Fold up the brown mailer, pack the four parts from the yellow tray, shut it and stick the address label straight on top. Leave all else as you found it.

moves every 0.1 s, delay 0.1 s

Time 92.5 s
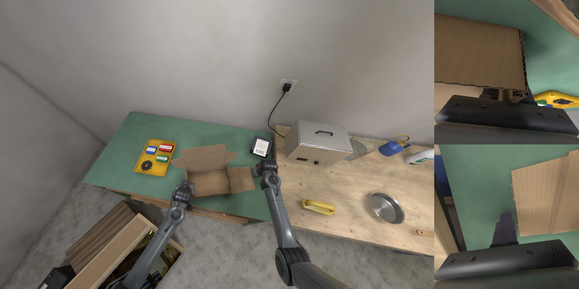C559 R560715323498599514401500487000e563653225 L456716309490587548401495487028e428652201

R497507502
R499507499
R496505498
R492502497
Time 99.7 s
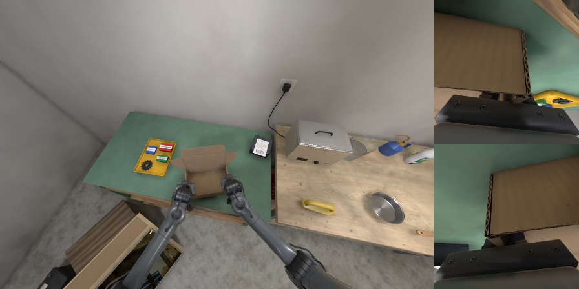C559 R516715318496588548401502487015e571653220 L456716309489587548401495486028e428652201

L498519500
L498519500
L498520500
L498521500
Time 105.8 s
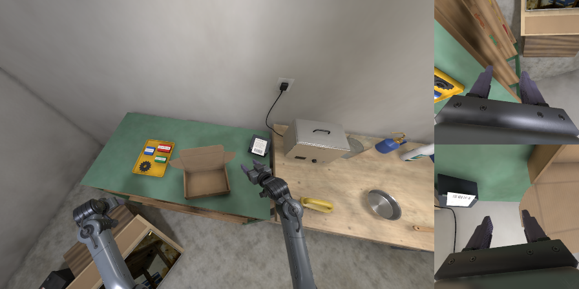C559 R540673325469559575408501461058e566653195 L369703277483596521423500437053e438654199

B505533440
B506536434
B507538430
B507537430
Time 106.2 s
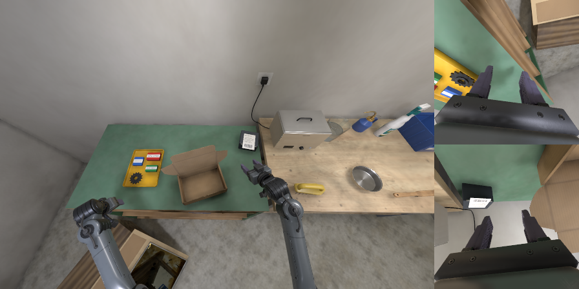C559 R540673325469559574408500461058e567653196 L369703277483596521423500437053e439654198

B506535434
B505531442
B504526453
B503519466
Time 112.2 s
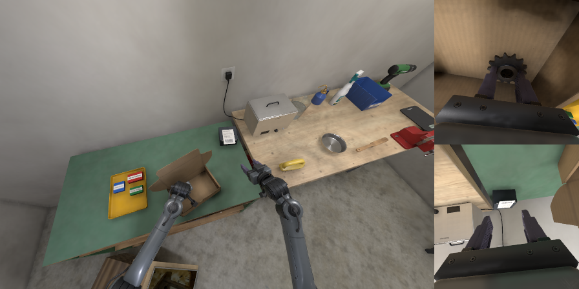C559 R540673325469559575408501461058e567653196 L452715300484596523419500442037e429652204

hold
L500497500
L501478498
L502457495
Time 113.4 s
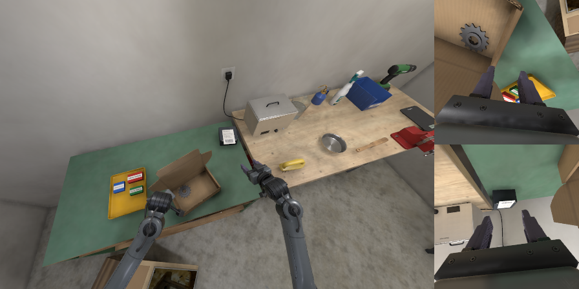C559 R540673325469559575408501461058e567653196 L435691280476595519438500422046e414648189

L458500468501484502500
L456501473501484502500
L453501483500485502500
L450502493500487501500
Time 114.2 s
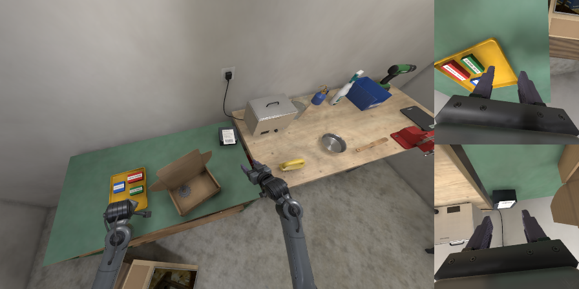C559 R540673325469559575408501461058e567653196 L393693270467594509474500404046e414646174

L453504524500494501500
L453503525500494501500
L453503526500493500500
L458505527500491500503
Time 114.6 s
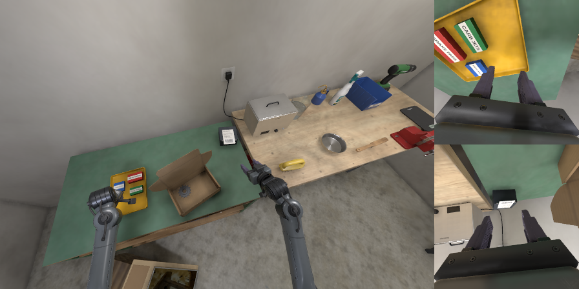C559 R540673325469559575408501461058e567653196 L372695280467594505483500401046e417649189

L479508529501487501500
L502511530501483501506
L525512527500482500500
L541512522500482500509
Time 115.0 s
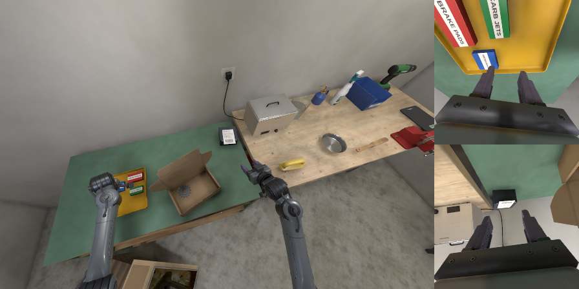C559 R540673325469559575408501461058e567653196 L368699294466594497509500400052e413646210

L548512519500483500500
L546511517500484500500
L527506511500490500500
L509502504
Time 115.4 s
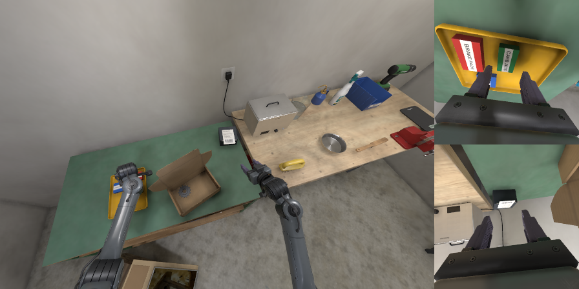C559 R540673325469559575408501461058e567653196 L385704301467594490529500404055e415644218

hold
hold
hold
hold
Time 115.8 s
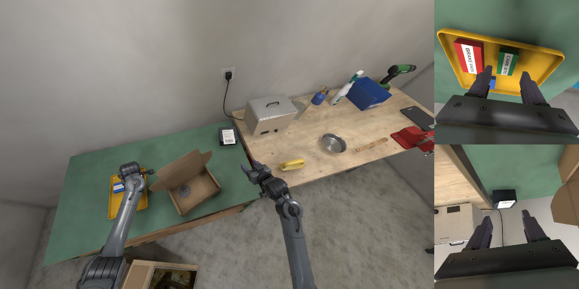C559 R540673325469559575408501461058e567653196 L386704301468594489530500405055e416644220

L494517499
L489533498
L491530497500501500500
L494517498
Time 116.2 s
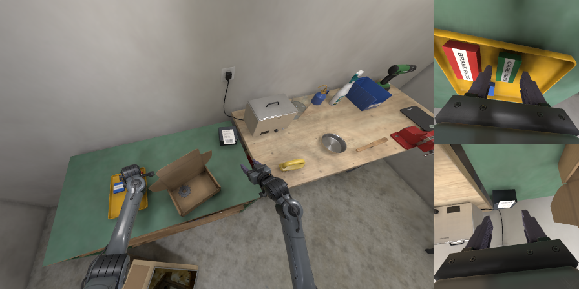C559 R540673325469559575408501461058e567653196 L383714300468594489530499405055e420645221

L496507499
L499502500
hold
L500500500500500500484
hold
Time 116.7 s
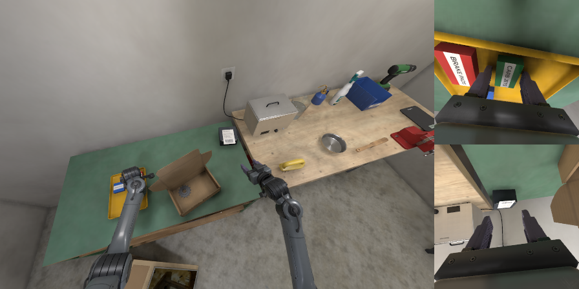C559 R540673325469559575408501461058e567653196 L382716300467594490529500404055e420645222

hold
hold
hold
hold
L500498500
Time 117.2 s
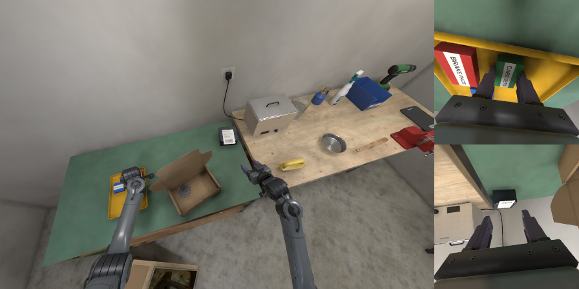C559 R540673325469559575408501461058e567653196 L382716300467594490529500404041e420645222

L500491500
L500482499
L499471492
L497465486
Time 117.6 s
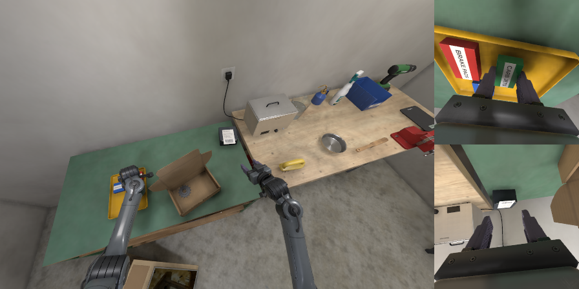C559 R540673325469559575408501461058e567653196 L382710299467594490530500404041e419645220

L498477489
L500492496
hold
hold
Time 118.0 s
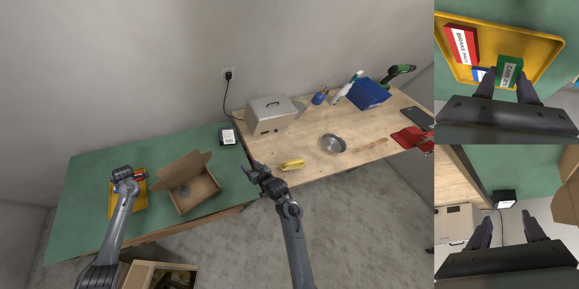C559 R540673325469559575408501461058e567653196 L382702296468594490529500404041e413645214

L480494495500508500497
L461488490500516500500
L455486486500519500500
L463486486500519501500
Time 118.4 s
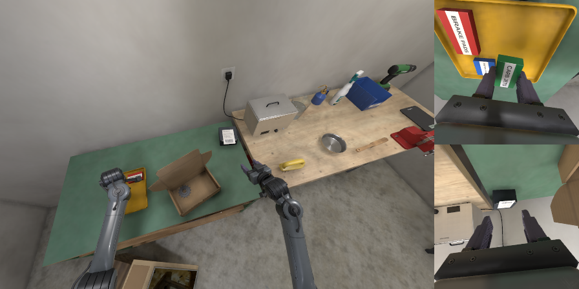C559 R540674325469559575408500461058e567653196 L371698293467594495514500401041e412645211

L483487481500518501500
L504489476500517500500
L526493474500513500500
L541496475500509500500
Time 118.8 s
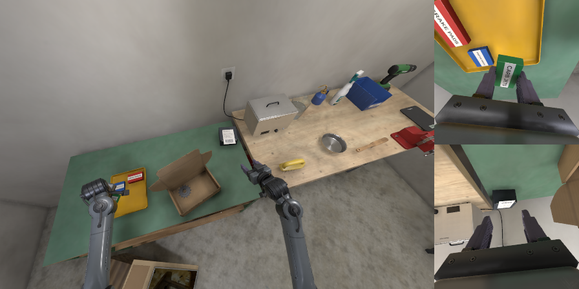C559 R540674325469559575408500461058e567653196 L367693284466594504487500401041e414648199

L547497476500507500500
L548498477500506500500
L548498477500506500500
L549498477500507500500
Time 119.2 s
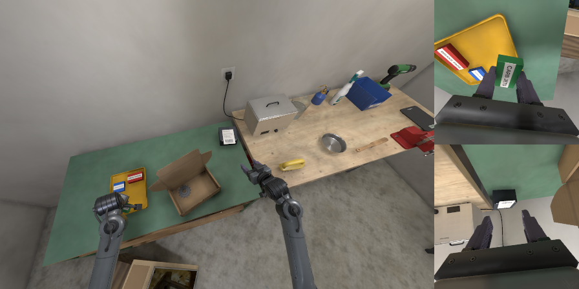C559 R540674325469559575408501461058e567653196 L387692273467594509476500403041e416648182

L550498480499507500500e485489476
L551499485499508500500e481488486
L552499494500509499500e478490500
L553499501500510499500e481494514
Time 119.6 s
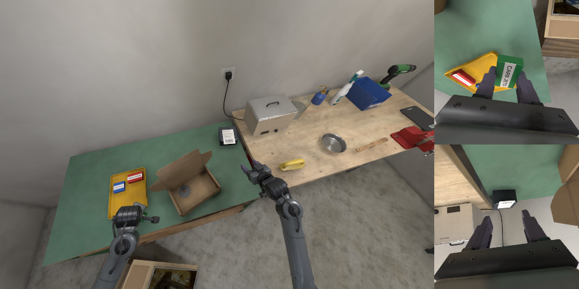C559 R540673325469559575408501461058e567653196 L409691266467594512464500407041e408643172

L551500511500511500500
L549500520500512500500
L548501525500512500500
L548501527500513499500
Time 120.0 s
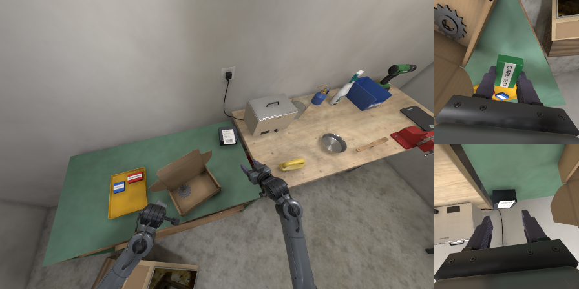C559 R540673325469559575408501461058e567653196 L431690271470594518448500414041e402642182

L547500527500513499500
L547500527500512500500
L546500527500512500500
L546500527500513499500
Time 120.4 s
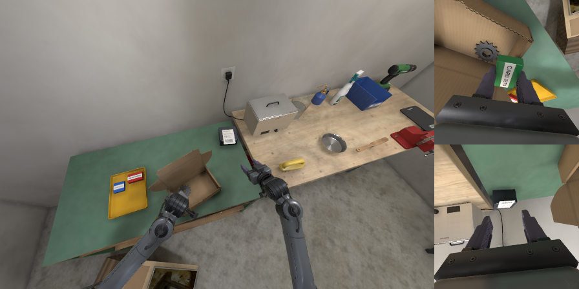C559 R540673325469559575408501461058e567653196 L452690283474594523433500426041e409646198

L547501527500513499500
L544505525500512500500
L532521518500509500500
L518539510500505499500
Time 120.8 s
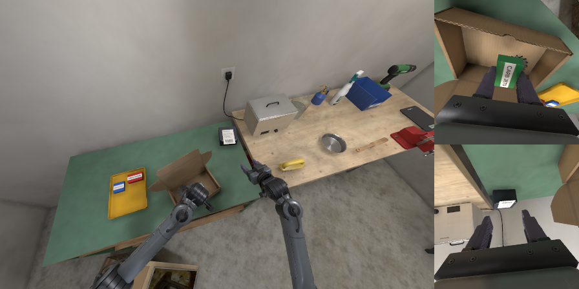C559 R540673325469559575408501461058e567653196 L472693294479594527420500439041e421648212

L507550504500502499500
L501550501
L499535499
L499518499500500500509
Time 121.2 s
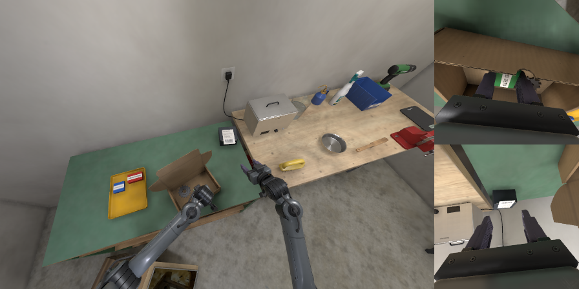C559 R540673325469559575408501461058e567653196 L475714296480594528419500442041e427649214

L499507500
L499502500
hold
hold
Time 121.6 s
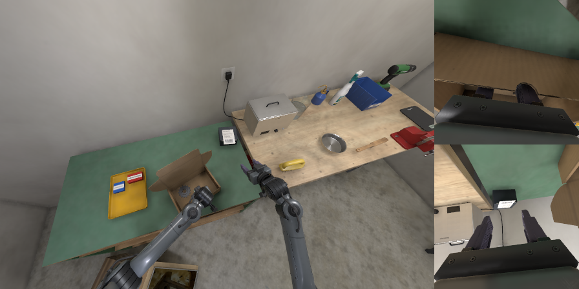C559 R540673325469559575408501461058e567653196 L475716296480594528419500442043e427649214

hold
L500497500
L500479500
L500459500
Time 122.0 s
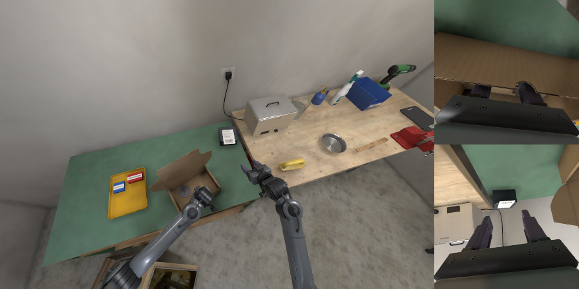C559 R540673325469559575408501461058e567653196 L475714296480594527419500442050e427649214

L498450499
L494453496500499500500
L479468488500495500500
L464484480500491500500
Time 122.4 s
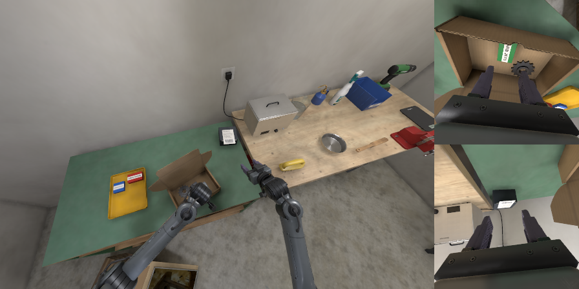C559 R540673325469559575408501461058e567653196 L473694295480594528419501441050e424649213

L457495475500490500500
L456499474500490501500
L456500474500490501500
L456500475500489500500
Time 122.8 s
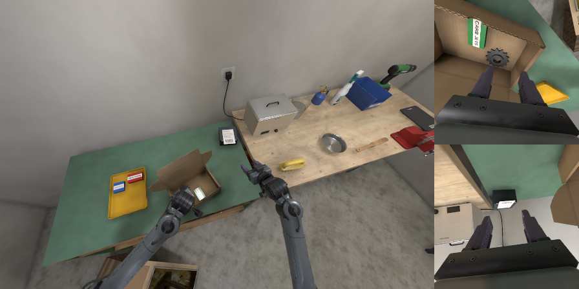C559 R540673325469559575408501461058e567653196 L454691284476594525429500429050e413647202

L456500475499489500500e485493463
L456500475499490500500e488492463
L455500477500490501500e490492465
L453501481500490501500e496494467
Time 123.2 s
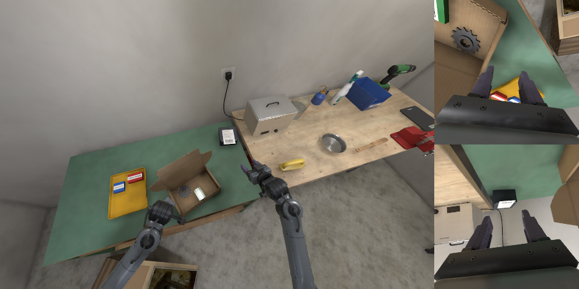C559 R540674325469559575408501461058e567653196 L435691273473594520441500419050e405644186

L452502488500489500500e506498472
L451503493500490500500e514502478
L450504500500490501500e519506488
L450505505500490501500e521509498
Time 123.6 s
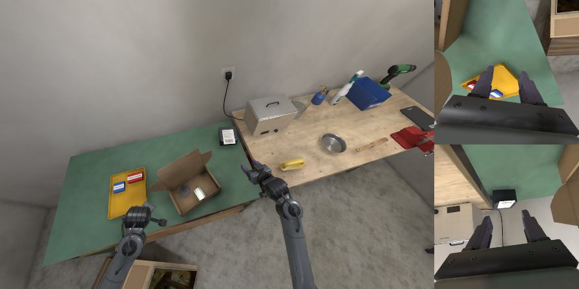C559 R540673325469559575408501461058e567653196 L413692268470594515455500411050e408643173

L451505509500491500500e520510508
L451506511500491500503e516510516
L452506515500490501500
L454507520500488501506
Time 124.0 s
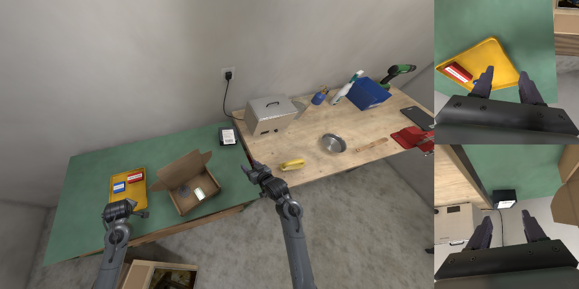C559 R540673325469559575408501461058e567653196 L391695271468594511468500405050e418648175

L459507527500485500500
L464508531500483500511
L470508534501483501500
L475508535501483501506
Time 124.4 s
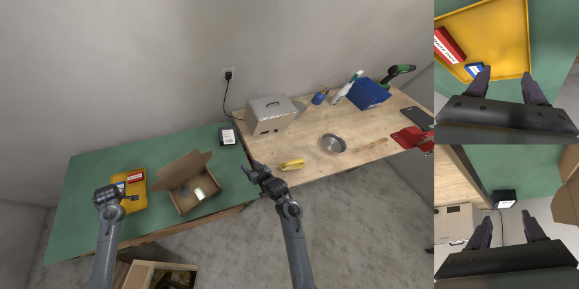C559 R540673325469559575408501461058e567653196 L373698283466594503491500400061e416649193

L478508536500482500500
L479508536500482500505
L480508536500482500500
L481508532500484500500
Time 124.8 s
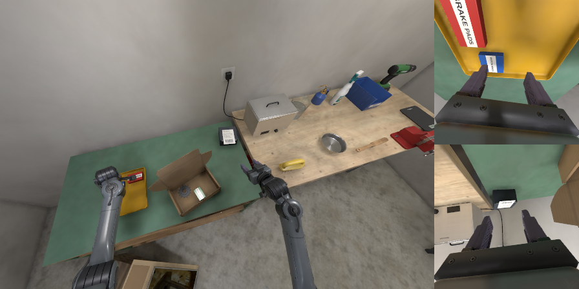C559 R540673325469559575408501461058e567653196 L363702299466594493519500402072e412644216

L489504520501490500500
L497501506
L501502499
hold
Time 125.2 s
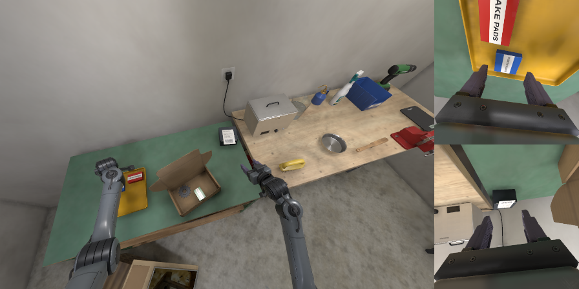C559 R540674325469559575408501461058e567653196 L359704306468594490531500405072e412638231

L499503500
L494517498500501500500
L490531496
L491528497500501500500
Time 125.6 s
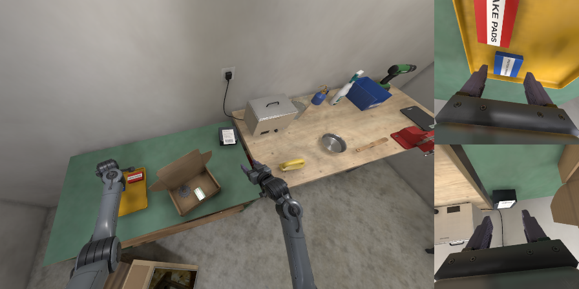C559 R540673325469559575408501461058e567653196 L357709305468594490530500405072e413637232

L494517498
L497507499
hold
hold
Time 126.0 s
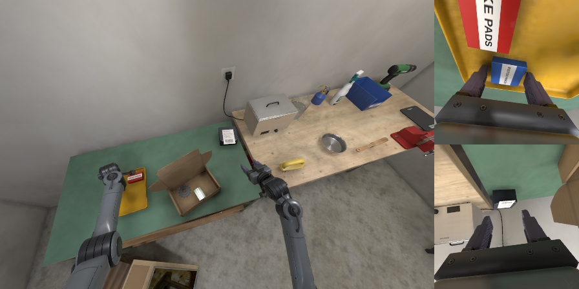C559 R540673325469559575408501461058e567653196 L355715304468594490530500404072e413636235

L500500500500500500484
hold
hold
hold
L500499500
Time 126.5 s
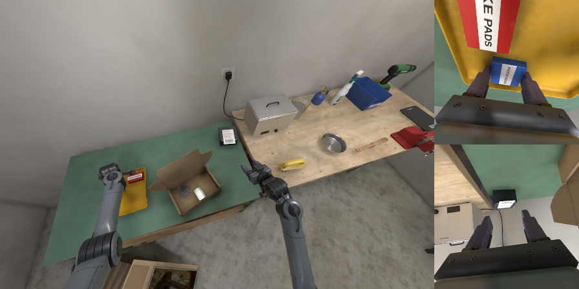C559 R540673325469559575408501461058e567653196 L355716304468594490529500404057e413636235

L500491500
L500482499
L498471492
L497465486
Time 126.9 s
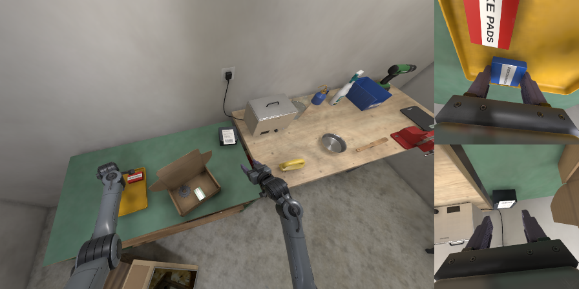C559 R540673325469559575408501461058e567653196 L355710304468594490529500404057e412638230

L498476489
L500492496
hold
hold
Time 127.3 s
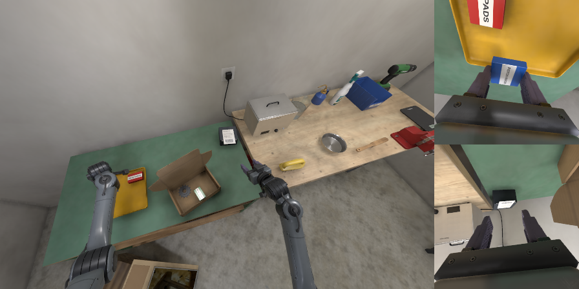C559 R540673325469559575408501461058e567653196 L355702300468594490529500404057e410639226

L511496487499508501497
L523492475499516501500
L529493467500518500500
L528491469500518499500
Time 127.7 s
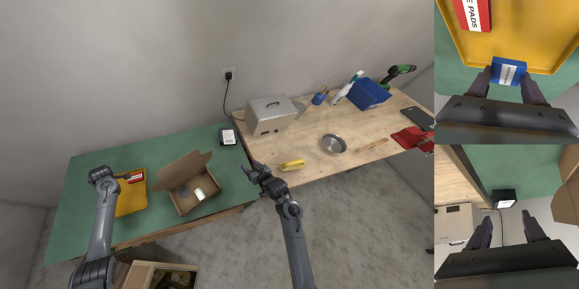C559 R540673325469559575408501461058e567653196 L360700295466594493518500402057e411644216

L528490470500519500500
L530491470500519500500
L536492470499518500500
L540492473499516500500
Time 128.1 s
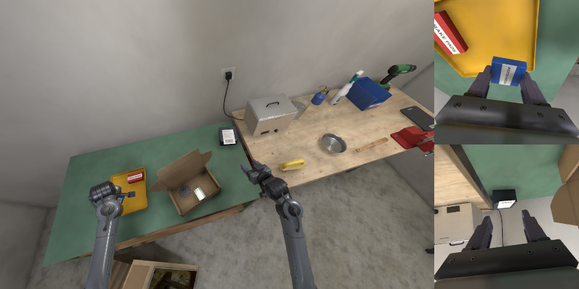C559 R540673325469559575408500461058e567653196 L373696281466594504489500401057e415649193

L544493478500515500500
L548495483500513500500e501495468
L549496487500510499500e493493476
L549496489500509499500e484491485
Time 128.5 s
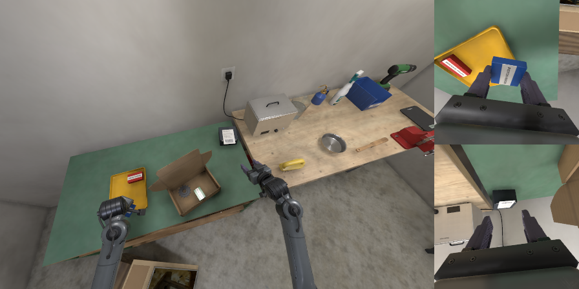C559 R540673325469559575408501461058e567653196 L392692271467594511467500406057e417648176

L551497493500510500500e479490493
L551497496499510500500e479490502
L551498500499511500500e482493512
L551499506500512499500e487498520
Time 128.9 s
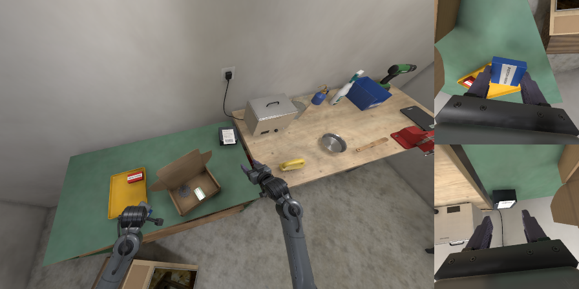C559 R540673325469559575408501461058e567653196 L414691268469594516453500412057e407643172

L550499513500513499500e495504527
L549499518500514500500e504507531
L548500522500514500500e511509532
L547501524500515499500e516510532
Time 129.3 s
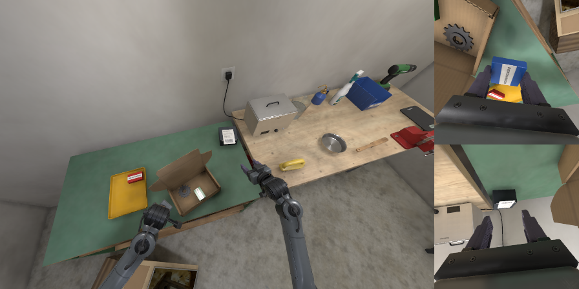C559 R540673325469559575408501461058e567653196 L436690272473594521437499423057e404643184

L546502524500515499500e519510531
L544506522500513499500e520509528
L531522516500509500500e516506518
L516539508500506500500e509503508
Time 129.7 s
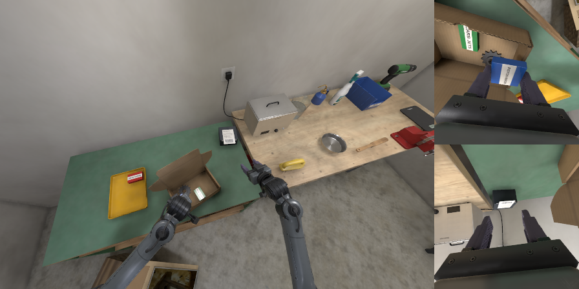C559 R540673325469559575408501461058e567653196 L457692282479594527422500438057e411647198

L506549502
L501549500
L499534500
L499518500500500499509
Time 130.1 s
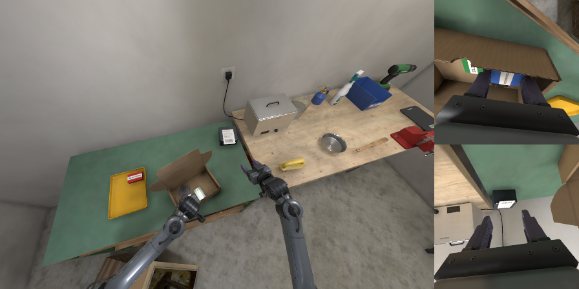C559 R540673325469559575408501461058e567653196 L461711284480594527418499442057e414648201

hold
L500502499
hold
hold
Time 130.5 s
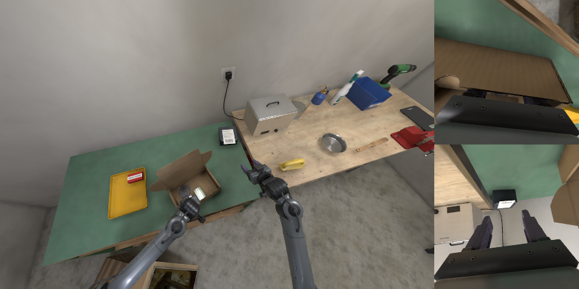C559 R540673325469559575408501461058e567653196 L461716284480594528418500442066e415648200

hold
L500496500
L500477500
L499457500
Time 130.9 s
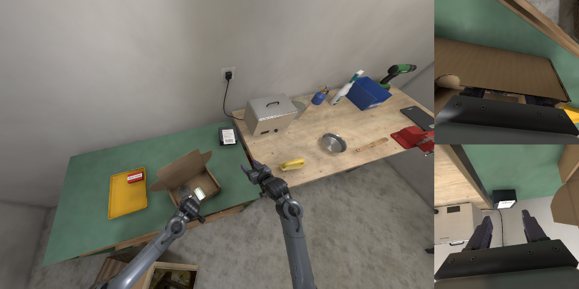C559 R540673325469559575408501461058e567653196 L461714284480594527418500442066e415648200

L496449499500499501500
L491452496500498501500
L476468490500496500500
L460486483500493500500
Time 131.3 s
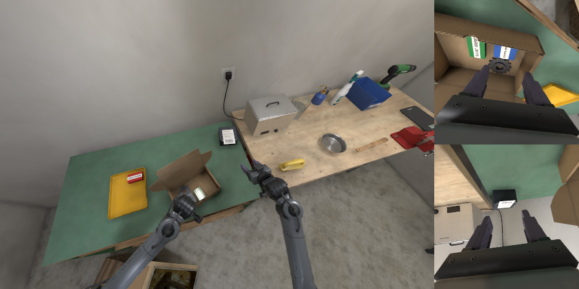C559 R540673325469559575408501461058e567653196 L458693283480594528419500441066e412647199

L452496478500492500500
L451499479500492500500
L451500480500491501500
L451500482500490501500
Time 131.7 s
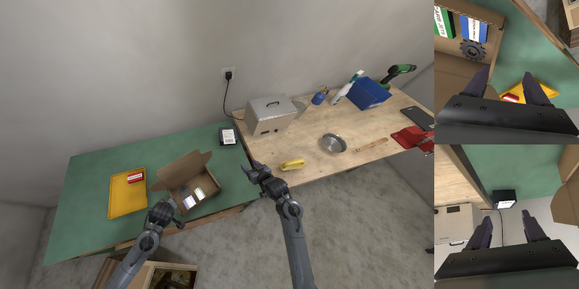C559 R540673325469559575408501461058e567653196 L435691273476594524428500430066e407644179

L449500486500489500500
L448501490500488500500
L448503497500486501500
L447504503500484501500
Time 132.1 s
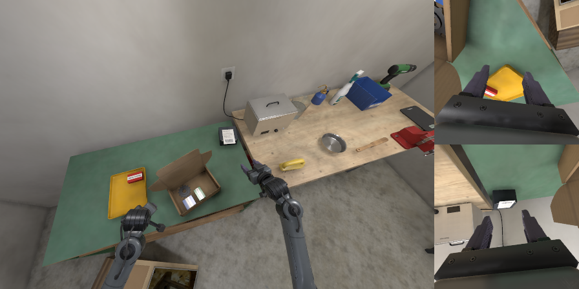C559 R540673325469559575408501461058e567653196 L415691268473594520440500420066e413644169

L448504508500483501500
L449504511500482501500
L448504514500482500500
L449504514500482500500
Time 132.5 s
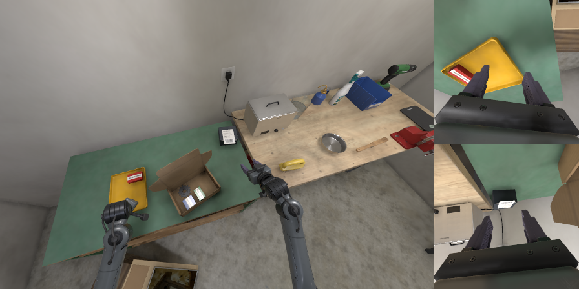C559 R540673325469559575408501461058e567653196 L391693272468594512463500407066e419648174

L452505516500482501500
L455505520500481501500
L467506529500481500500
L481508538500482500500
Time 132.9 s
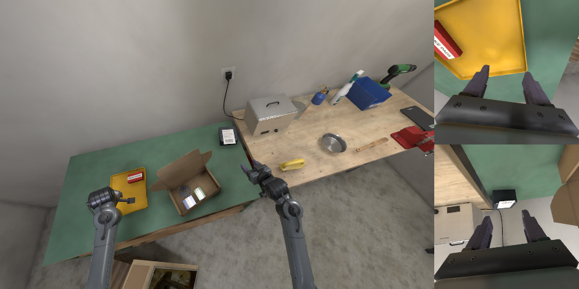C559 R540673325469559575408501461058e567653196 L371696280466594503491499400066e416649190

L499509545501485501500
L512509548501487501500
L519509549500488500500
L520508549500489500497
